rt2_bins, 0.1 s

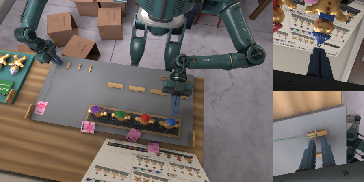R 380 -513 42, 0 21 -98, -100 -2 0, 13. L 578 106 169, 98 0 -18, -1 100 0, 1. Base. Camera 733 -22 746, -35 -6 -94, -17 98 1

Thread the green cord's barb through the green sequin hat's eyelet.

0 128 128 126 128 128 128 226 128 128 128 128 128 128 255 128 128 128
